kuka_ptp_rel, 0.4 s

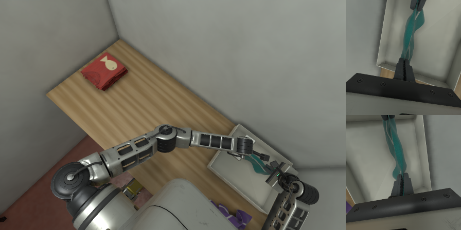R joints 40 40 -20 87 -128 90 -76, 553 -317 914, 36 17 -92, 93 0 37, 5. L joints 71 -15 -70 49 -130 69 -32, 553 -175 916, 36 -29 -89, -93 0 -38, 3. Torso joints 418. Base. Camera 218 61 1653, 31 17 -94, 64 -77 8

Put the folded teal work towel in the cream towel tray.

R: PTP_REL {A1 -1.52, A2 -0.68, A3 1.02, A4 -0.65, A5 -0.66, A6 -0.60, A7 -1.06}
R: GRIP(5.6)
L: PTP_REL {A1 -0.81, A2 -0.51, A3 -0.45, A4 -1.38, A5 -0.01, A6 -0.96, A7 -0.46}
L: GRIP(4.4)
